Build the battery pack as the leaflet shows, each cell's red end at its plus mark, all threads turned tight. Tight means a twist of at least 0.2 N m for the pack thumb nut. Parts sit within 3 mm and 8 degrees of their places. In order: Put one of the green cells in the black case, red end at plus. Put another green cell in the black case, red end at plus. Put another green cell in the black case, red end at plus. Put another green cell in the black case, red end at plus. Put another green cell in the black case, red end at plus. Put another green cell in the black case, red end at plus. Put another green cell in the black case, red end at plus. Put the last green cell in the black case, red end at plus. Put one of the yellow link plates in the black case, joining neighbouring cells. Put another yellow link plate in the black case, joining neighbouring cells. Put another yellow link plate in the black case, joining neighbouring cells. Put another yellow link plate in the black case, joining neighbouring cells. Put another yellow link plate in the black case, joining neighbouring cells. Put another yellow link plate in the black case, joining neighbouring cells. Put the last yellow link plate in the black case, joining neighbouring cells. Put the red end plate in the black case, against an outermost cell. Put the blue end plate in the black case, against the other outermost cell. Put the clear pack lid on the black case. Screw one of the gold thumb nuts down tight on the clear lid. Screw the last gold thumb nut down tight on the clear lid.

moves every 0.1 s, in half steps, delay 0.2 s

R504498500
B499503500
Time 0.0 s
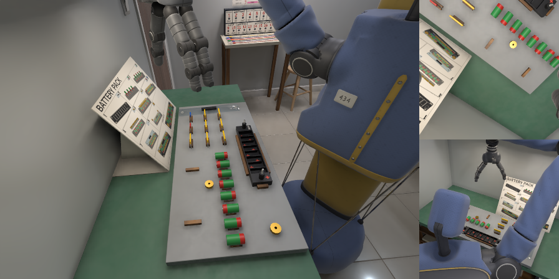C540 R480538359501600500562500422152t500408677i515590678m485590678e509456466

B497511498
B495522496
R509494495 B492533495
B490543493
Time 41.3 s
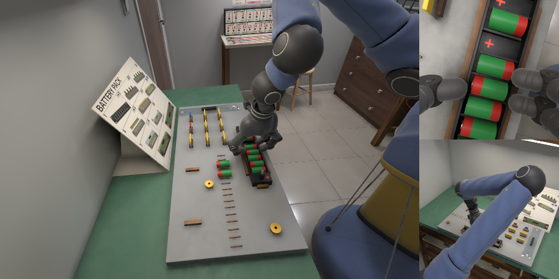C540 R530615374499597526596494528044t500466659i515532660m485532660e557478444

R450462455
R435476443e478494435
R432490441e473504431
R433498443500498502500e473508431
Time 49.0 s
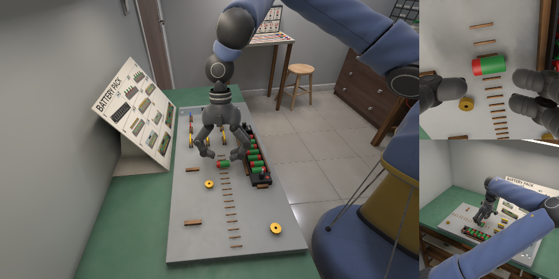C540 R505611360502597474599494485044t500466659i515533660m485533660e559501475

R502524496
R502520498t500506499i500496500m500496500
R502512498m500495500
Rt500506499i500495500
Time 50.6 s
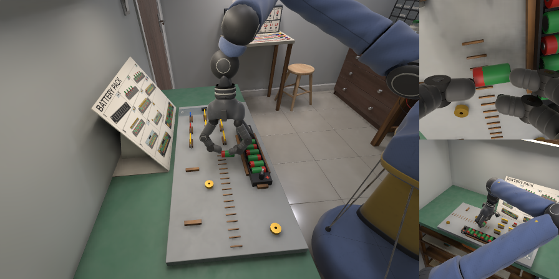C540 R510610368501597474599495485027t500474658i515530661m485518657e563504481

R545494569t500500499i500494498m500504502
R540494558i500495498m500503501
R535494550i500496499
R531494547
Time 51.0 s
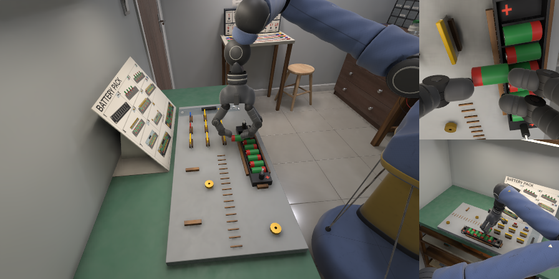C540 R520608384501596473599495485030t500472659i515528661m485522659e572520499

R530496545
R525500535t500502499i500496498e514548522
R518504524t500503499e517506512
R516502520i500495498m500499500e519492510
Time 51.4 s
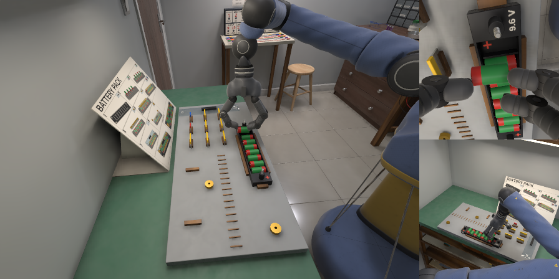C540 R526607393501596473599495486031t500472658i515528661m485524660e577538509

R514502518502500498500t500504499e519500514
R509502511e511506509
R504498504e504506504
Re500506502
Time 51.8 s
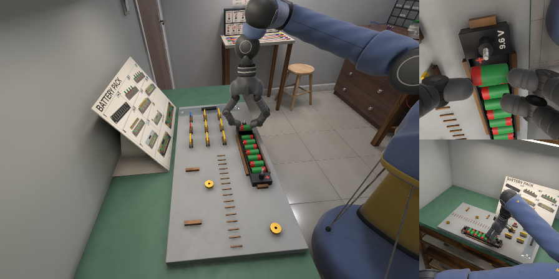C540 R529609397502597474599494486031t500472659i515528661m485523659e581538512

R502496498
Rt500503499
hold
hold
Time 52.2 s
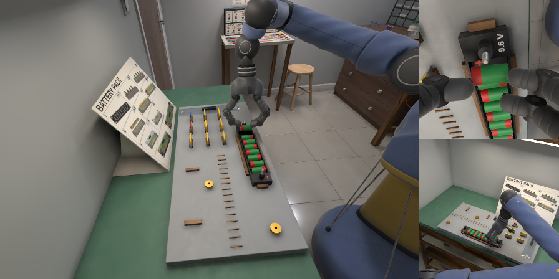C540 R529609398502597474599494486030t500472659i515528661m485523659e581538512

R500494496
Rm500501500
Ri500496499
hold
hold
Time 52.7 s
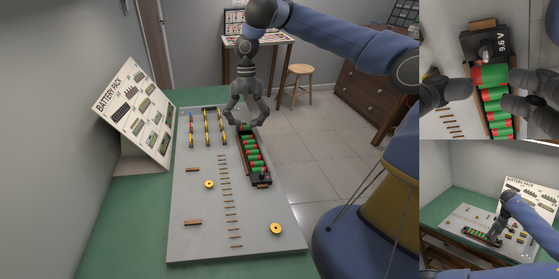C540 R528609398502597474599494486030t500472659i515528661m485523659e581537512

R502510496500494500500i500495498e504490500
R503526494500490500500e508468497
R502528496500492500500e508474499
R502522498t500502499i500496499e508488501
R502512498500498502500t500501500i500499500e508486501
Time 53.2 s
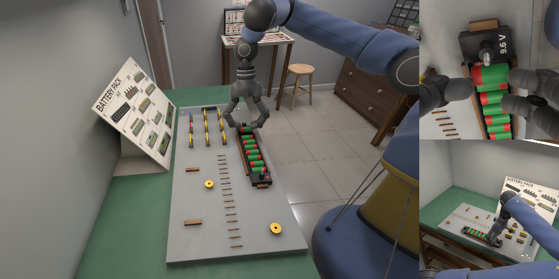C540 R529612397503597475599494489031t500472659i515528661m485524660e582533511

Rt500499500i500501500m500501500e510480501
Rt500498500i500502500m500503500
Rt500496500i500504500m500504500
Rt500494500i500506500m500508500
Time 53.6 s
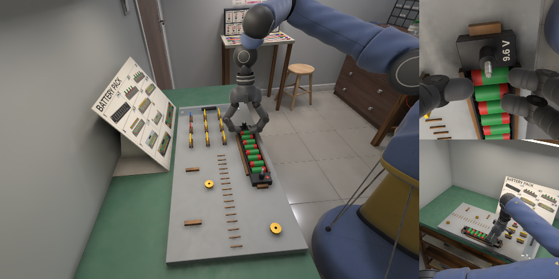C540 R529615397503597475599494492031t500472659i515528661m485524660e583528511

Ri500503499
hold
hold
hold
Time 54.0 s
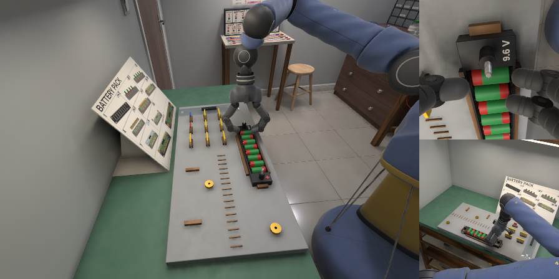C540 R529615397503597475599494492042t500467659i515533661m485530660e584527511

hold
hold
R498476500502500500500e509454491
R494456503508500501500e515406475
R485446511516500502500e508388459
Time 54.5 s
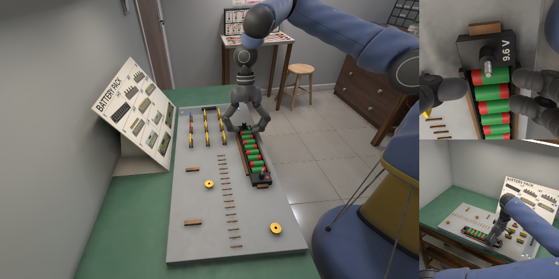C540 R529615397504597475599494492044t500466659i515533660m485532660e584527511

R477452514520500504500
R472454517524500504500
R474458517524500502500e497398431
R477462514522500502500e504390422
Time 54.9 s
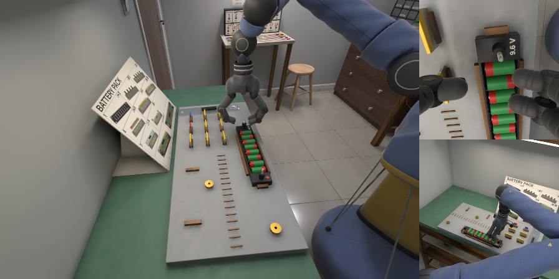C540 R523604401501599489600498491044t500466659i515533660m485532660e585499498

R485474509514500503500e508424444
R498486504506500503500
R502496504
hold
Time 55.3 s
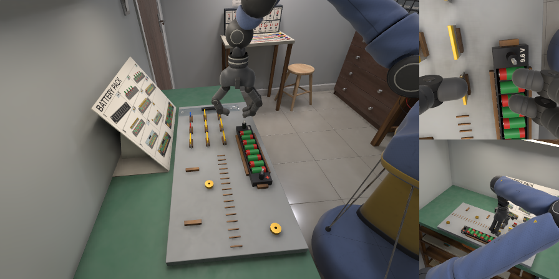C540 R520599403500600500600500491044t500466659i515533660m485532660e585483487

hold
hold
hold
R506496499
